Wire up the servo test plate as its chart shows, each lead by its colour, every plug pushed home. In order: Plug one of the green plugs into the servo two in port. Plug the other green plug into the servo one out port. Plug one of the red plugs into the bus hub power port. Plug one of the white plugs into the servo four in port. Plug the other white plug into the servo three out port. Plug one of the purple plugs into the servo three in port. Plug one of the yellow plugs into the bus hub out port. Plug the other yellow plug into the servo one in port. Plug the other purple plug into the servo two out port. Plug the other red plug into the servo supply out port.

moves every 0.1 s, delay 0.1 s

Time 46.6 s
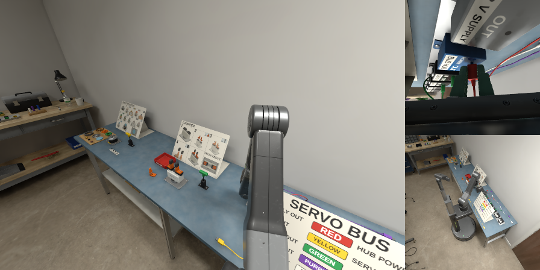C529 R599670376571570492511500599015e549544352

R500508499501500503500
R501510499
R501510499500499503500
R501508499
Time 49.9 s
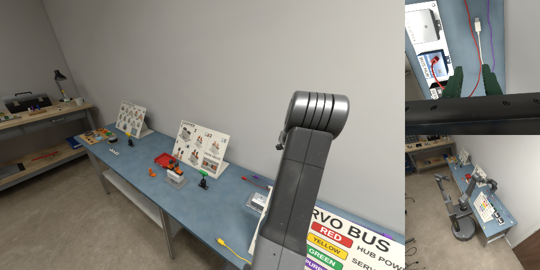C529 R613642395499599516565488575031e562529329

R509515517519506524500
R504519513518505524500
R498524507518503524500
R492527501519503524500
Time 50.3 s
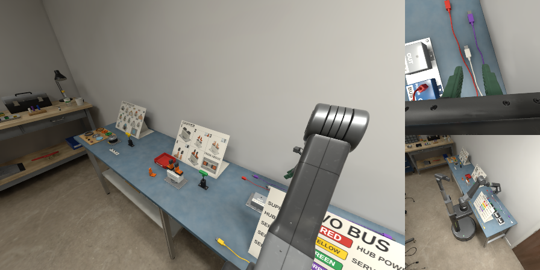C529 R617649403468584544574493567031e579537331

R488525499518504522500
R487520500516504518500
R490512501512503513500
R494506501508502508500
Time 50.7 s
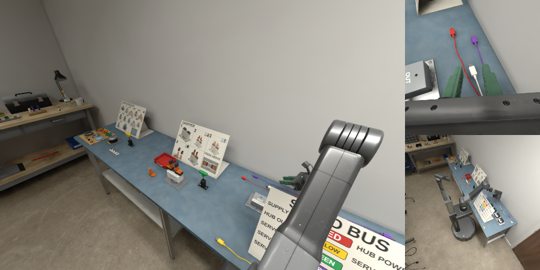C529 R613659404450557565579499561031e594549332

R496503500
hold
hold
hold
hold
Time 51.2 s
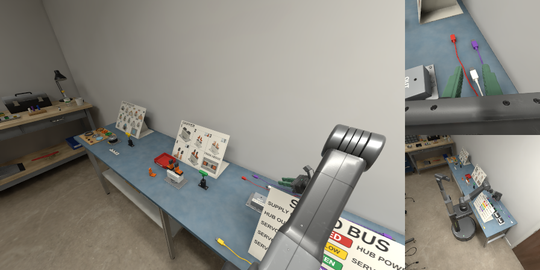C529 R612660404448552568580500561031e598553332

R497500500500501500500
hold
R498499499500500500500
R499499499
hold
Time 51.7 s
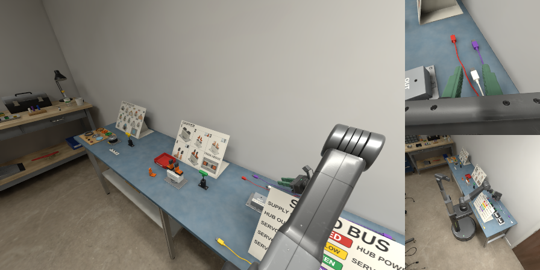C529 R612660404449552569580500560031e597553332

hold
R492507509500499500500
R485515518
R486520519500499500500
R490522513
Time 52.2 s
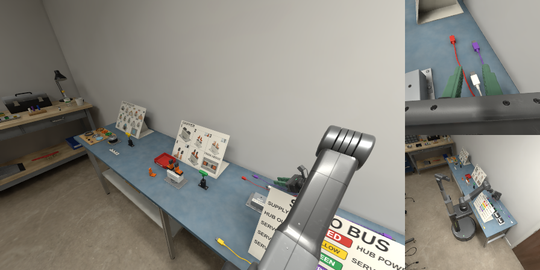C529 R608665409448552568579500561031e597555336

R493524507500499500500
R494525505
R497523503
R498520501
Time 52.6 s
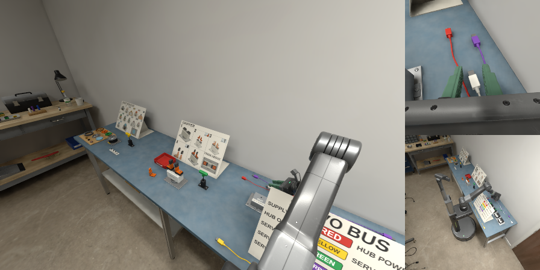C529 R605676413447552567578500562031e598563342

R499514500
R499509499
R499505499
hold
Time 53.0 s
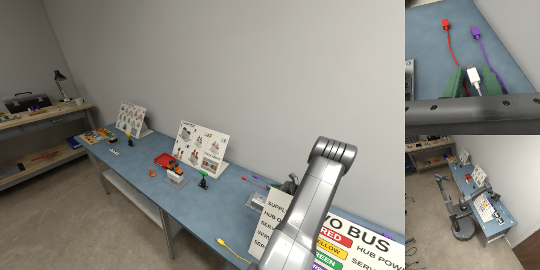C529 R605682413447551567578500562031e600569344

hold
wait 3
R501499500
hold
R500499499
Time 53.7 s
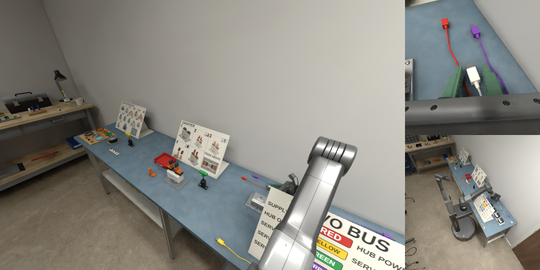C529 R605682413447552567579500562031e601569344

hold
hold
R499499499500500500469
hold
R499499500
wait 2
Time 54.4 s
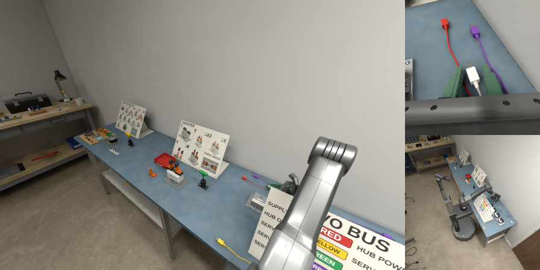C529 R605682413447552567579500562027e600569344

hold
hold
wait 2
R500499499
R501494498
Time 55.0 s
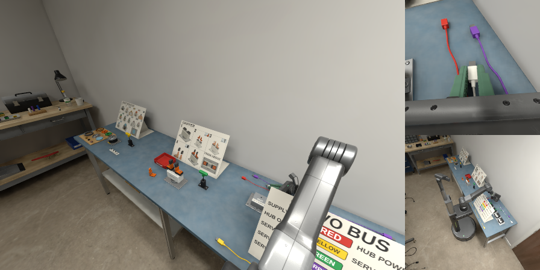C529 R605682413447552567578500562015e601569344

R503485496500500501500
R510469494498501504500
R517455491497502506500
R523448488496503507500
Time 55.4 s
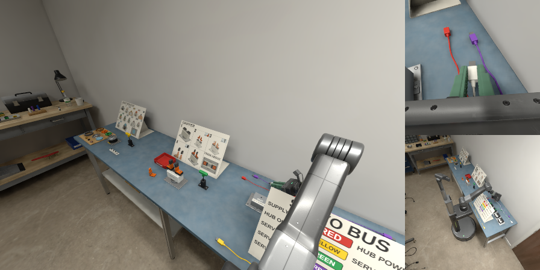C529 R609672411446551567579505561015e600565341

R526447486495503507500
R526448483494502506500
R526450479493501504500
R525452474490499502500
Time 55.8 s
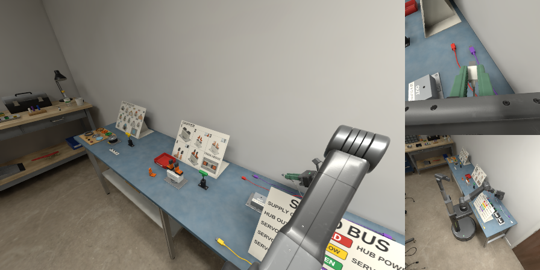C529 R620649405443551565581517557015e599553331

R524454469487497501500
R524458464483497500500
R524462460480498500500
R524465456477499500500
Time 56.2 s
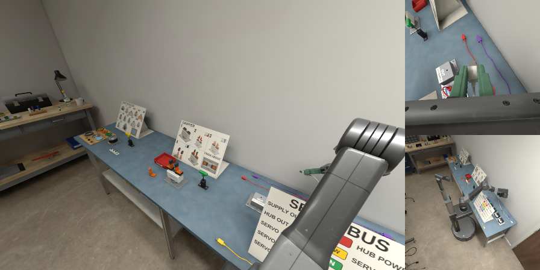C529 R633627388441565548579533552015e596543320

R524469453475501499500
R525475449472504500500
R527483445469508501500
R528497445468513501500
